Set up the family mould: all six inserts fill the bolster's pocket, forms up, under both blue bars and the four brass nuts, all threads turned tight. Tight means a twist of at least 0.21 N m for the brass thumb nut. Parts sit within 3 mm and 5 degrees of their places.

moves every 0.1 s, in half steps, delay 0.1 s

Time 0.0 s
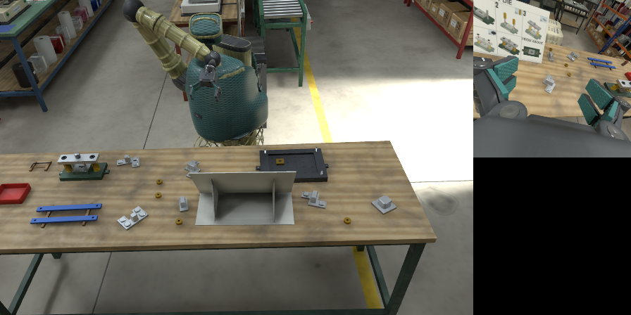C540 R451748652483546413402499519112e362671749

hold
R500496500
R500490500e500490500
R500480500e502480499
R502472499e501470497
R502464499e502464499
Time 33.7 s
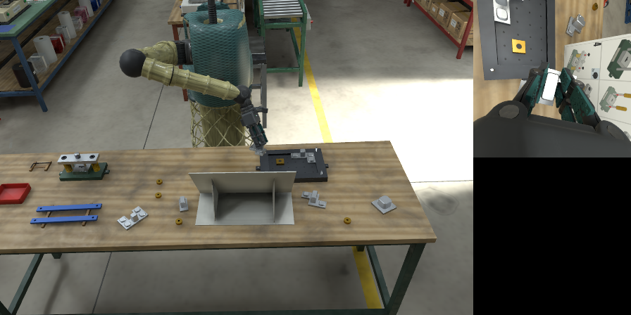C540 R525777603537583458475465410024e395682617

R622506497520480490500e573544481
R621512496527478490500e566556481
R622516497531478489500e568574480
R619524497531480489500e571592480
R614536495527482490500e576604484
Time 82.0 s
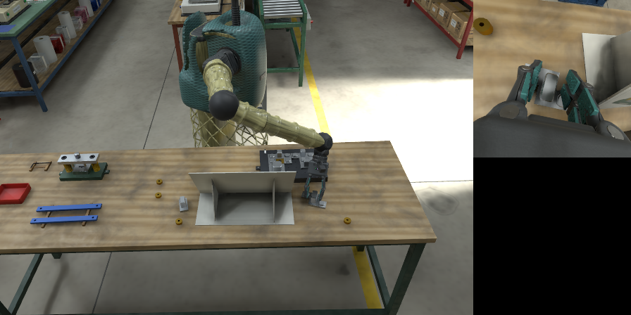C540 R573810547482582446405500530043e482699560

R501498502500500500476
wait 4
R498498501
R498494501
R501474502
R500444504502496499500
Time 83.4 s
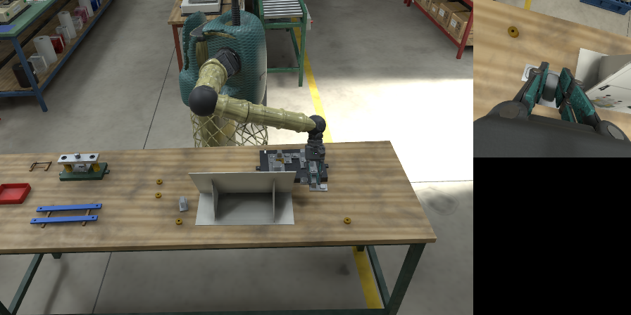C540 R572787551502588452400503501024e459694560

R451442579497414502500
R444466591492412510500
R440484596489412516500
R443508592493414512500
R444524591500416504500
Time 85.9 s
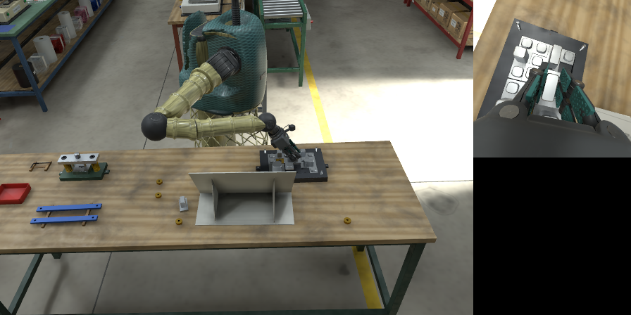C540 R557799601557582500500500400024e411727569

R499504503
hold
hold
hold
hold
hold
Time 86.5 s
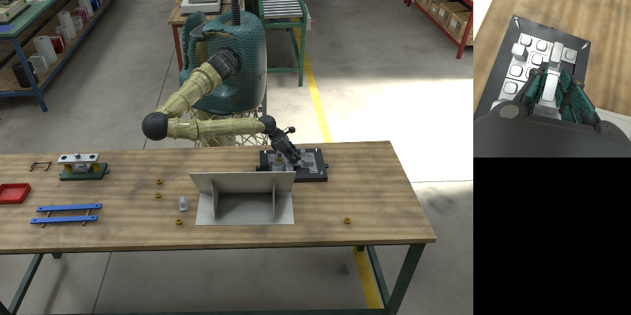C540 R557800601557582500500500400024e411727569

R501500502
hold
R501498502
hold
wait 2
R499502503
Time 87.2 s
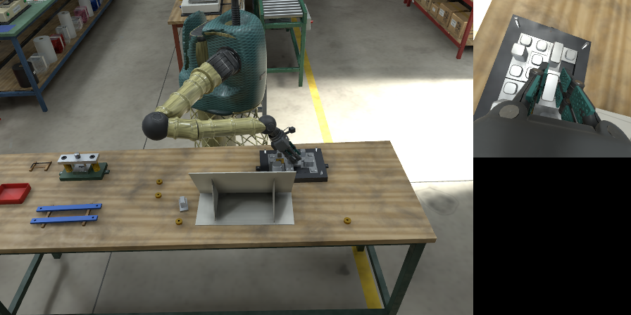C540 R557800601557582500500500400024e411727569

R498506501501502502500
R498508501
R501508502500500500500
R501508502
R499508503
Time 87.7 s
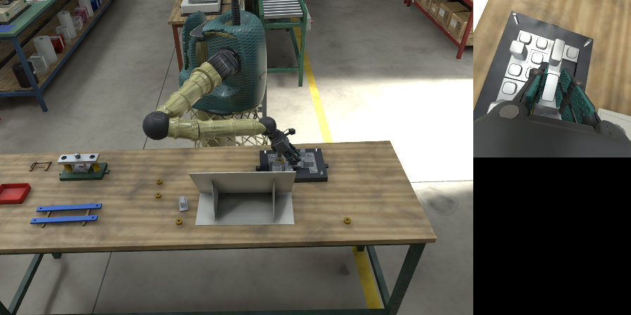C540 R557803601557582500500500400024e412726569

R498508504
R498508504
R498506504
R498504504
R498502504
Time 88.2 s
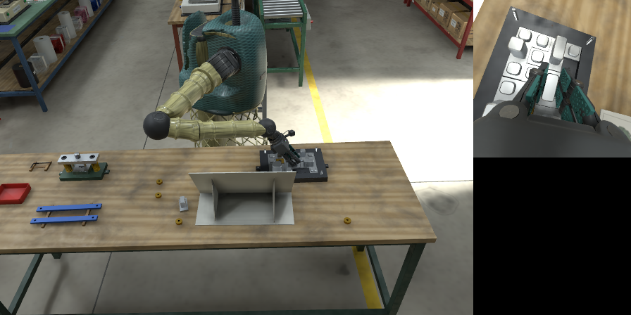C540 R557805602557582500500500400024e413726568

hold
hold
R499498503500500500500
hold
hold
hold
R501498502500500500500
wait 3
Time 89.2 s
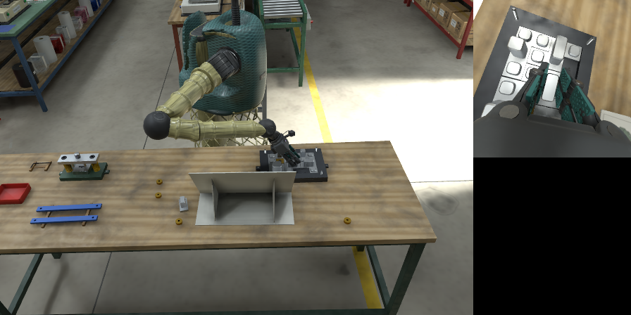C540 R557805602557582500500500400024e413726568

R498498501500500500510
hold
hold
R501500502
hold
hold
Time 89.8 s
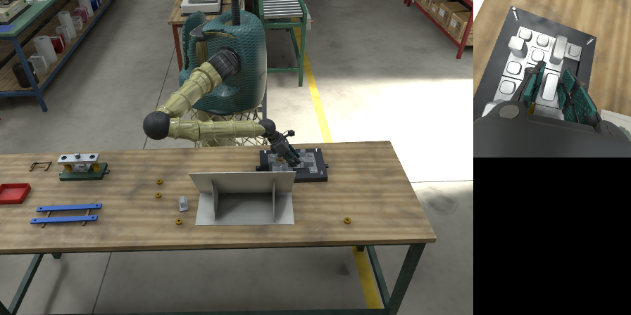C540 R557805602557582500500500400034e413726568

hold
R498472501501500502500
R499442498498500504500
R502412484479498511500
R508394464456492521531
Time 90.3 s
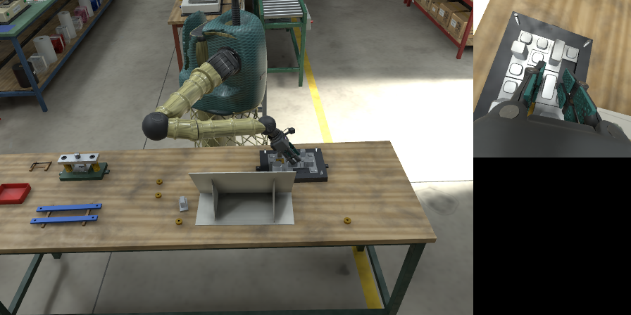C540 R557799601556583500500499400034e411727569

R518396436443490530500
R521412415440490532500
R519436419451492527500
R512458437469494518500
R505480463485498510500
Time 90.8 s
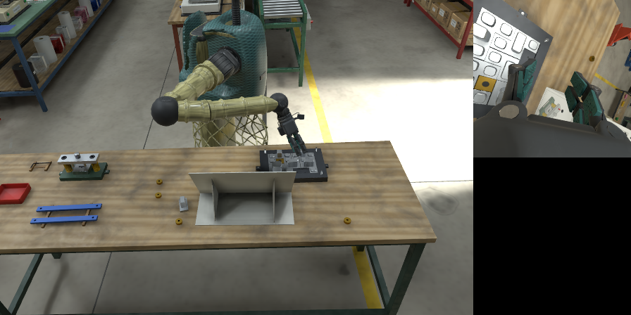C540 R560776585538586465513458410065e426705565

R503492486
hold
hold
B500500501
B500500508
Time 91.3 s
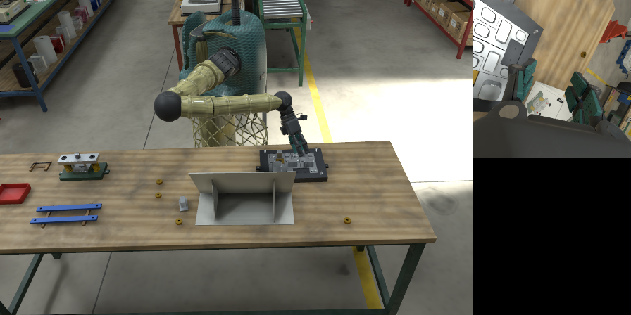C540 R561773580535585460516453413065e429701565

B500500520
R504500502 B500500534
R505500504 B500500547
B500500559
R504498502 B500500567
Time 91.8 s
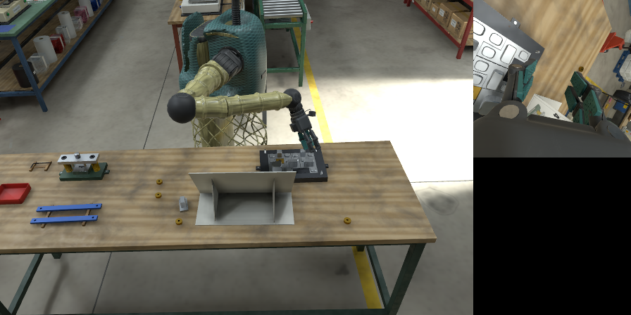C540 R576773588538585464524453415065e447701560

R502498503 B500500573
R502500503 B500500574
B500500573
B500500569
B500500561
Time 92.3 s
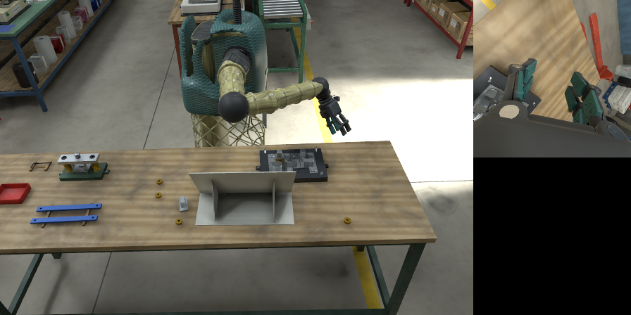C540 R617774622547585476548453426065e505700559

R498498501 B501500551
R497498499 B501500540
B500500526
R497498499
R496498498 B495500502
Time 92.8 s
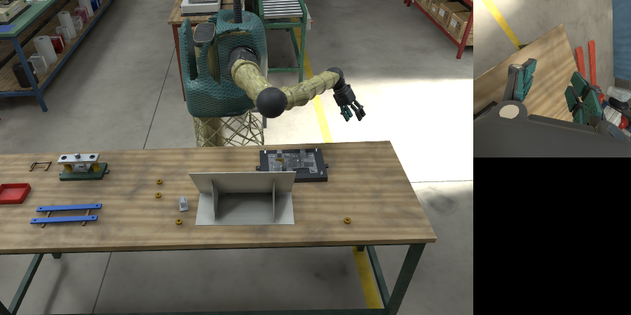C540 R633774643550585483558453434065e528700563

B485500499
R496498500 B474500499
B464500498
B455500498
B447500499
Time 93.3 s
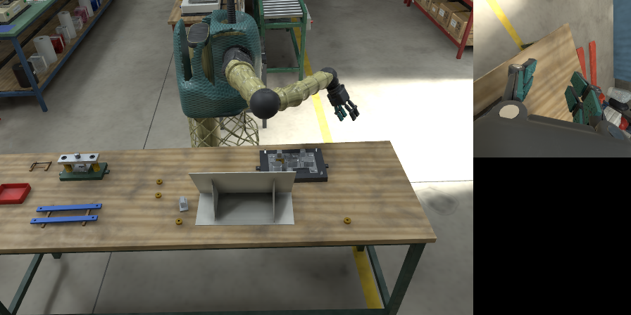C540 R623774644550585484558453434065e518701563

B441500499
B437500500
B433500500
B431500500
B432500500
